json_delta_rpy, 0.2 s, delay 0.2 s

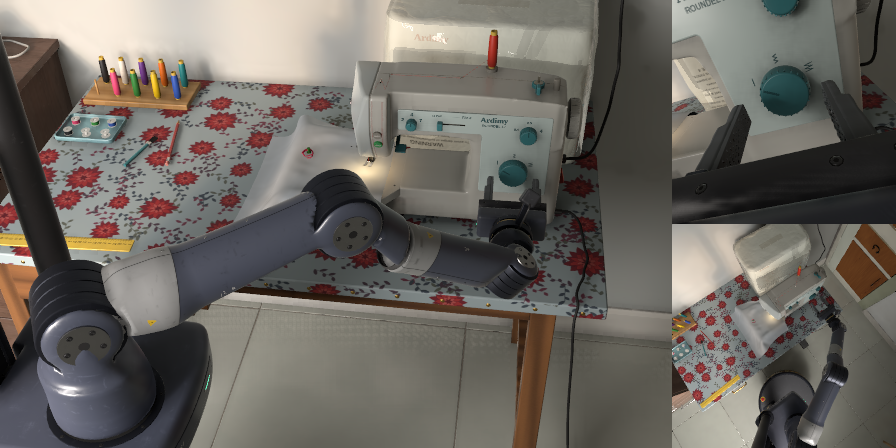R 605 544 139, -1 100 0, 100 1 1, 66. Camera 571 -722 1077, -17 76 -63, 98 18 -5

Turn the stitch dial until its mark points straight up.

{"arm": {"position": {"x": 0.4, "y": 11.3, "z": 0.0}}}
